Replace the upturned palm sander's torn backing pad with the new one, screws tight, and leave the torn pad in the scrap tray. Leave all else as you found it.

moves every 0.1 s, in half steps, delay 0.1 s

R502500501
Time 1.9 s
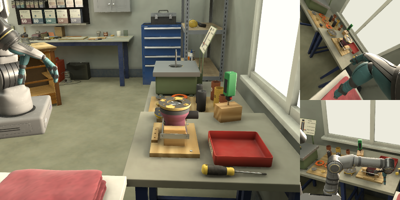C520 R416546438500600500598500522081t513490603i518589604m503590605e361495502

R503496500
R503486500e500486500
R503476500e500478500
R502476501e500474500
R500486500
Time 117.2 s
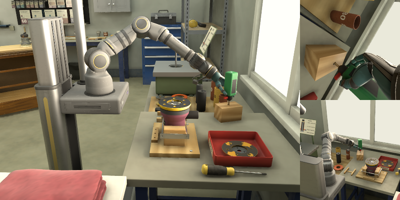C520 R589595540529551419584527547041t513512605i517566605m504564605e489522579

Rt500497500i500502500m500503500
Rt500497500i500503500m500503500
Rt500495500i500506500m500506500
Rt500490500i500511500m500511500
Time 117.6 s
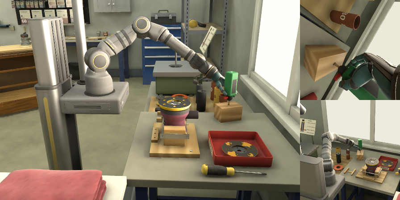C520 R590595540529551419584527547046t512509605i517568605m504567605e489522579

Rm500511500
hold
hold
R496480505
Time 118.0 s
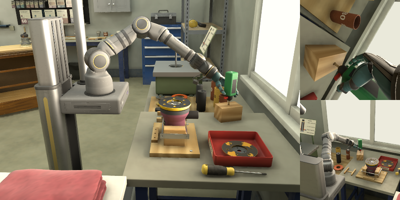C520 R590595540529551419584527547066t512500605i517579605m504579605e489522579

R494462508502500501500
R491440511510502503500
R491430511522504508500
R495428503541506513500
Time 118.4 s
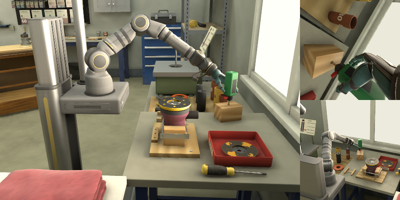C520 R589590541528553420584527547068t512499605i517579605m504579605e487516572

R498434496557508518500
R502442488569508520500
R503452487576508520500
R506466487579506520500
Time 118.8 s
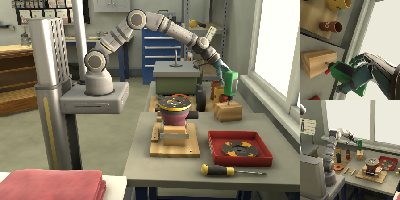C520 R588582542520572434584522550068t512499605i517579605m504579605e485512557

R507480485579506520500
R509490482580506519500
R508498481576508518500
R507500482564506513500
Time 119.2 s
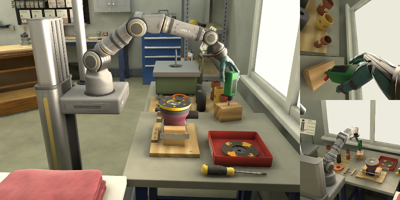C520 R589578541508596474585507553068t512499605i517579605m504579605e487521537

R504500485548504511500
R502500491531502507500
hold
hold
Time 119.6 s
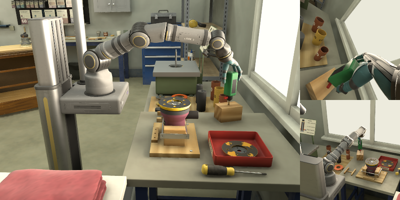C520 R589578539502600499586499552068t512499605i517579605m504579605e490527533

hold
hold
R500510497t500502500i500497500m500497500
R501518498498500499500t500505500i500495500m500495500
R500526497
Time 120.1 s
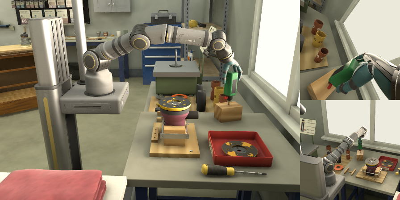C520 R589579539502600502586498551067t512499605i517579605m504579605e490528533

R501526498m500499500
R501520498t501512500i500492500m500496500
Rt500503500i500498500m500499500
Rt500499500i500502500
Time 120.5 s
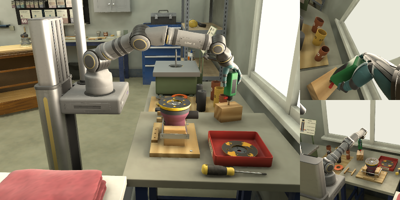C520 R589583539502600501586498551055t513506605i517573605m504575605e490529532

Rt500498500i500501500m500497500
Rt500499500m500495500
Rt500499500i501500500
Ri500501500m500495500
